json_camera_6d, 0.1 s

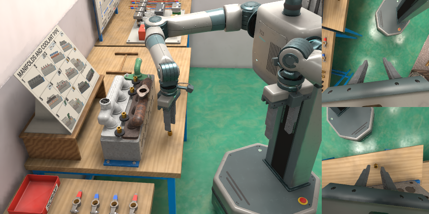R 39 74 1420, 4 80 60, -40 56 -72, 40. L 355 73 1012, 4 80 60, 95 -22 23, 58. Base. Camera 970, -4 -80 -60
{"right": {"position": [0.039, 0.074, 1.420], "rotation": [0.914, 0.212, -0.345, -0.403, 0.564, -0.721], "gripper": 0.040}, "left": {"position": [0.355, 0.073, 1.012], "rotation": [-0.313, -0.560, 0.767, 0.949, -0.220, 0.226], "gripper": 0.058}, "base": [0.000, 0.000, 0.000]}

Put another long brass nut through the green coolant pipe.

{"right": {"position": [0.038, 0.085, 1.426], "rotation": [0.989, 0.053, -0.140, -0.144, 0.600, -0.787], "gripper": 0.040}, "left": {"position": [0.354, 0.073, 1.012], "rotation": [-0.313, -0.561, 0.767, 0.949, -0.220, 0.226], "gripper": 0.058}, "base": [0.000, 0.000, 0.000]}
